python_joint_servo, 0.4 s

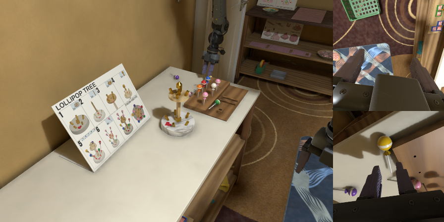R joints -25 58 -88 54 39 4 91, -86 -569 60, 26 0 -97, -1 100 0, 31. L joints 18 2 2 84 7 -102 -9, 534 285 308, 0 0 -100, 0 -100 0, 94. Torso joints 739. Base. Camera 1113 354 814, -56 -60 -57, -73 68 1
right.servo_j([-0.437, 1.007, -1.543, 0.943, 0.678, 0.062, 1.593])
right.gripper.move(0.031)
left.servo_j([0.320, 0.038, 0.035, 1.466, 0.117, -1.789, -0.160])
left.gripper.move(0.094)
torso.move(0.739)
base.move(0.000, 0.000, 0.000)

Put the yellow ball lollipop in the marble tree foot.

right.servo_j([-0.438, 1.011, -1.543, 0.950, 0.678, 0.059, 1.591])
right.gripper.move(0.013)
